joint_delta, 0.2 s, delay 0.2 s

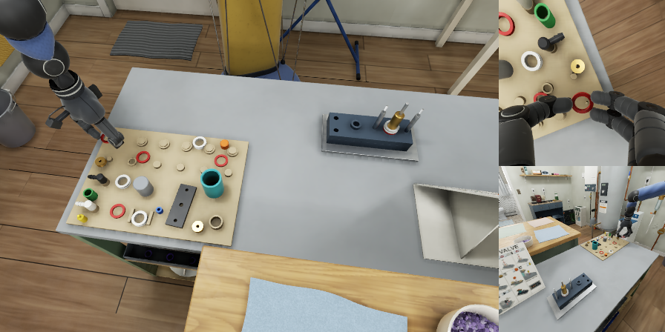R joints 107 70 -123 98 -73 3 -102, 677 -623 60, 1 0 -100, -79 -62 0, 27, tips 0 -26 159, 15 23 160, -15 24 160. Torso joints 675. Base. Camera 1214 -358 704, -47 11 -88, 26 96 -2

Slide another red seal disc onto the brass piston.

R510445513542488512665485t500506498i500496498m500495498 B500500500
